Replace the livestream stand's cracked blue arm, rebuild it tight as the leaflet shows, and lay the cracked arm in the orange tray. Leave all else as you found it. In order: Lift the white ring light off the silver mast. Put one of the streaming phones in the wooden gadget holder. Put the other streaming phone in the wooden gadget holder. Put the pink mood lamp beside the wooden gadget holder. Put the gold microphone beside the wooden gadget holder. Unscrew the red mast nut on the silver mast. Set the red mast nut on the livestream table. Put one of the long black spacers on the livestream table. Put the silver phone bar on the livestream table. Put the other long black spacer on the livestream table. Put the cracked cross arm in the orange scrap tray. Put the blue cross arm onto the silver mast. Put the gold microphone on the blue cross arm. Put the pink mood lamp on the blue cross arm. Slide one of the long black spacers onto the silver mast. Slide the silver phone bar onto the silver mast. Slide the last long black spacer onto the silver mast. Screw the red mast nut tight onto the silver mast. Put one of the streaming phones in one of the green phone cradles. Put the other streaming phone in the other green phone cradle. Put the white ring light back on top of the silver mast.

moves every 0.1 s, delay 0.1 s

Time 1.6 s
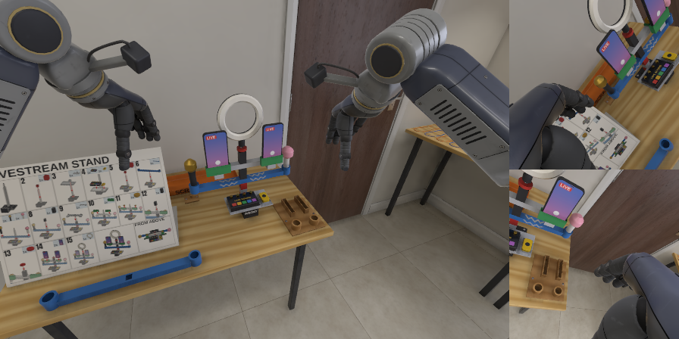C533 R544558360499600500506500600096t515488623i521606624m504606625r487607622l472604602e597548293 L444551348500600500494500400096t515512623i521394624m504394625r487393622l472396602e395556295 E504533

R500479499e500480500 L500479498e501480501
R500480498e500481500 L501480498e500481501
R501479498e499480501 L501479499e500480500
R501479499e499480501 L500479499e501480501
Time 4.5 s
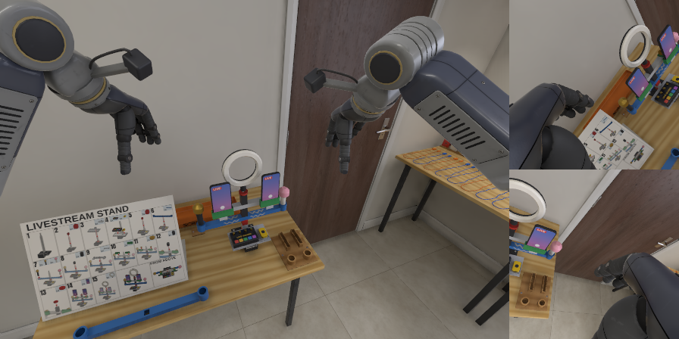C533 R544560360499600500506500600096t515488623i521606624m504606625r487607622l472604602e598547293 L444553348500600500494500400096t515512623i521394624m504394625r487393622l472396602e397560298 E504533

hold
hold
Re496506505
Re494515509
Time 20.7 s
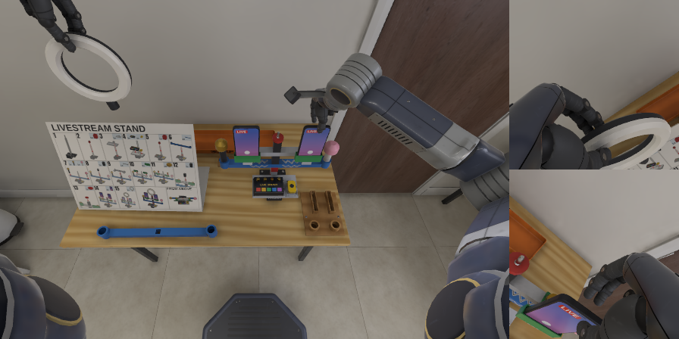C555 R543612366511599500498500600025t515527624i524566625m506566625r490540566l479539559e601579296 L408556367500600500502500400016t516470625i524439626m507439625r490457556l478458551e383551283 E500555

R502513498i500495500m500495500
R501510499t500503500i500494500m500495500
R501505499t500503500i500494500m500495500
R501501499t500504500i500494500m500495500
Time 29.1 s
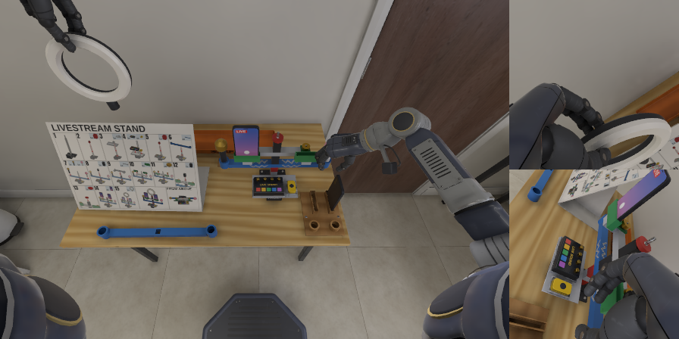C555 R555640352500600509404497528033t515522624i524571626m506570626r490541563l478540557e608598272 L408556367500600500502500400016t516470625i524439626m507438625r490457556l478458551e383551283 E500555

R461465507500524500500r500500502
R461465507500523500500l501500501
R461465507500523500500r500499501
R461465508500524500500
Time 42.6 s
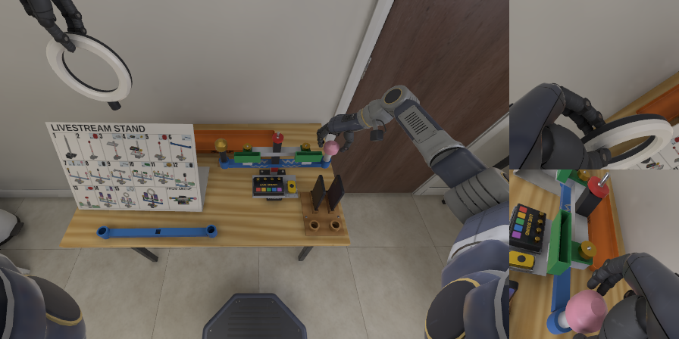C555 R564648377499600500409500542053t515513624i524581625m506581626r491540566l479539560e599588294 L408556367500600500502500400016t516470625i525440626m507438625r490457556l478458551e383551282 E500555

Rt500504500i500495500m500495500
R500499498t500504500i500495500m500495500
Rt500499500i500495500m500494500
Rt500503500i499499500m500498499
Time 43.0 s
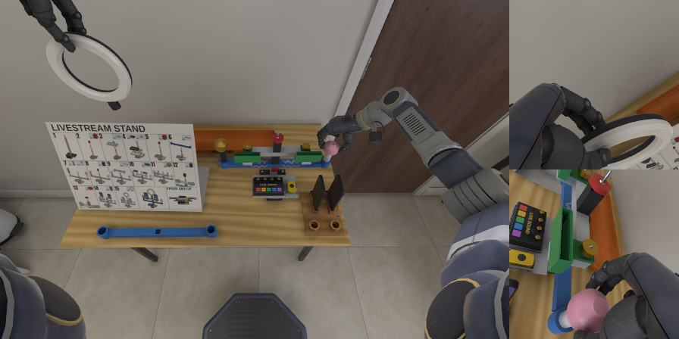C555 R564649377499600500409500542044t515516624i524576625m506575626r491540566l479539560e599588294 L408556367500600500502500400016t516470625i525440626m507438625r490457556l478458551e383551282 E500555

Rt501511499i499497500m500497499r499500498l500501498 Li495519492
Rt502519497i499495499m500495498r500500497l500500497
Rt501518497i499492499m500493498r500500497
Rt501518497i499490498m500490497r500500497l501500497
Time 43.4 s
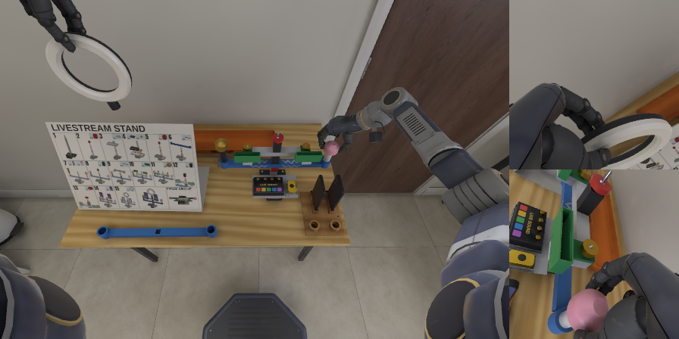C555 R564649377500600500409500542042t515517624i524575626m506575625r490540564l479539558e599588294 L408556367500600500502500400016t516470625i524439626m507439625r490457556l478458551e383551282 E500555

Rr500500497
R500497499r500500497l501501498
R500488499r500500497l500500498
R500477498e506488501
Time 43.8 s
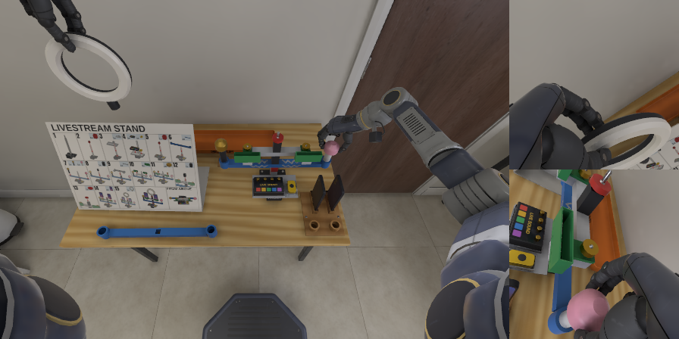C555 R564649377500600500409500542041t515518624i524574625m506574625r490540561l479539555e599588294 L408556367500600500502500400016t516470625i524439626m506439625r490457556l478458551e383551282 E500555

R501466495500499500500r500501497l500500498e509484500
R502460488500496500500e512484496
R503462475500491500500e516488489
R505470461500486500500r499501499l500501499e519492482
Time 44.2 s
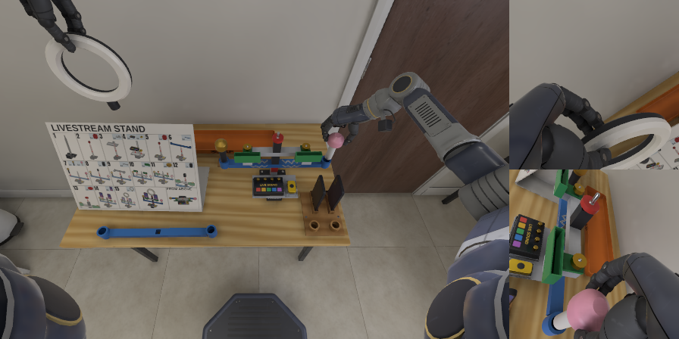C555 R565635375500600500408500539041t515517624i524574625m506574625r491541557l479540553e603583292 L408556367500600500502500400016t516470625i524439626m506439625r490457556l478458551e383551282 E500555

R506482454500483500500e518498477
R506493451499482500500e515502477
R505499451499481501500r500501499l500501499
R505503451499481501500
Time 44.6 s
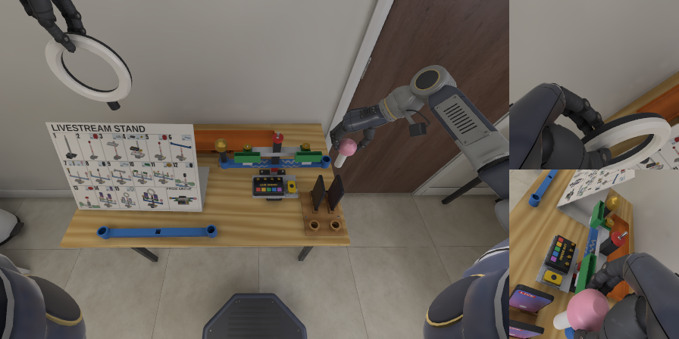C555 R567627357500600500401500516041t515517624i524574625m506574625r490542557l478541552e612581282 L408556367500600500502500400016t516470625i524439626m506439625r490457556l478458551e383551283 E500555

R505513452499482500500e508511476
R505523454499483500500e506512476
R504534462499485501500e501517479
R503543470499488501500e496520484
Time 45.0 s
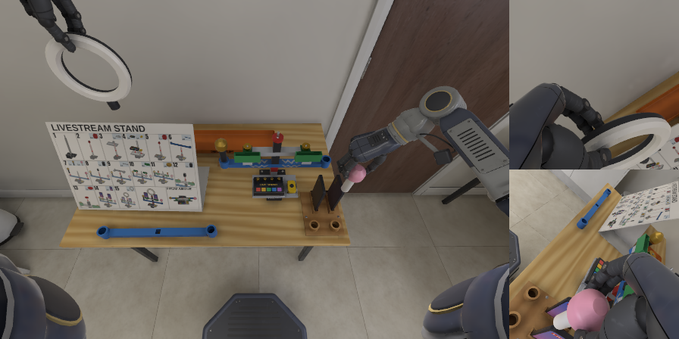C555 R569632337500600500401500489041t515517624i524574625m506574625r490542556l478541551e616586270 L408556367500600500502500400016t516470625i524439626m506439625r490457556l478458551e383551283 E500555

R502547477499492500500e493520489
R501547483500494500500e492518491
R501543488500496500500e492516495
R501537493500497500500e492514499
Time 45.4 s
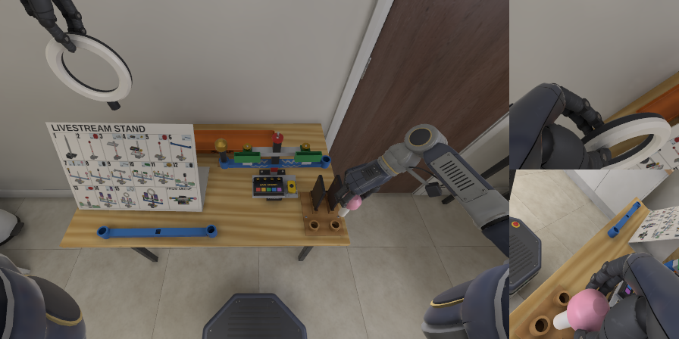C555 R570652327500600500403499476041t515517624i524574625m506574625r490542556l478541551e614595263 L408557367500600500502500400016t516470625i524439626m506439625r490457556l478458551e383551283 E500555

R500527496e493510502
R499516498e495505502
R500507498 Lt504472490m499510496
hold
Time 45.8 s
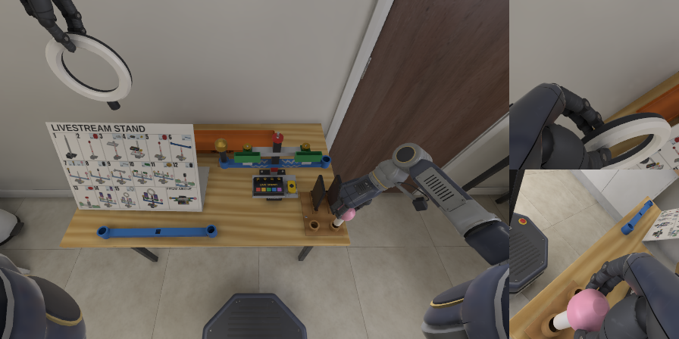C555 R570665325499600500404499473041t515517624i524574625m506574625r490542556l478541551e611600263 L408556367500600500502500400016t516470625i524439626m506439625r490457556l478458551e383551283 E500555

hold
hold
hold
R500499500
hold
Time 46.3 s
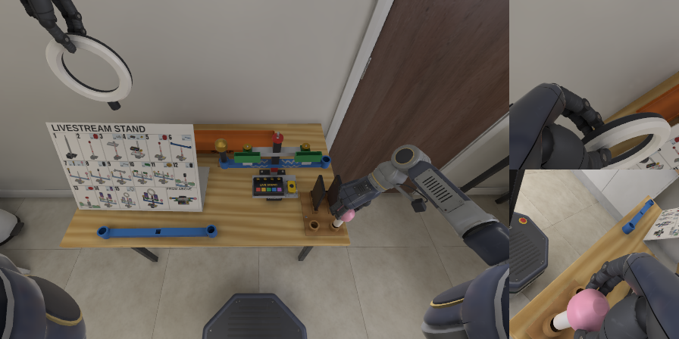C555 R570666325500600500404499473041t515517624i524574625m506574625r490542556l478541551e611600263 L408557367500600500502500400016t516471625i524439626m506439625r490457556l478458551e383551283 E500555

R500499500
Lt503471489m500509496
hold
hold
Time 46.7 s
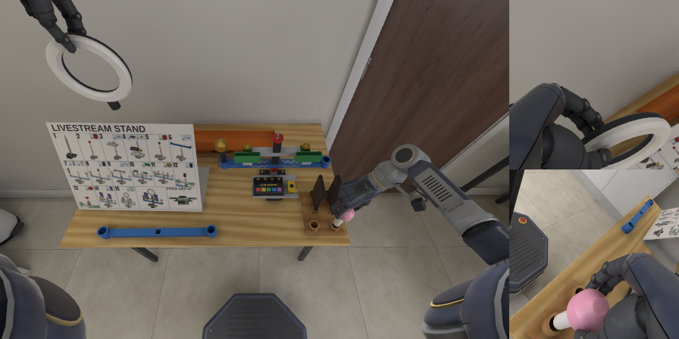C555 R570666325500600500404499473041t515517624i524574625m506574625r490542556l478541551e611600263 L408557367500600500502500400016t516471625i524439626m506439625r490457556l478458551e383551283 E500555

R500502499500500499500
R500505499m499492498r500501500
R500506499
R500505499
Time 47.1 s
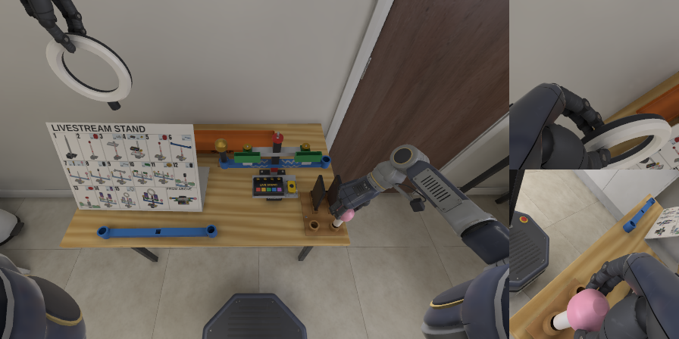C555 R570667325500600500404500473041t515517624i524574625m506574625r490543556l478541551e611600264 L408557367500600500502500400016t515470625i524440626m506439625r490457556l478458551e383551283 E500555

R500505499
R500506499
R500509499
R500512499
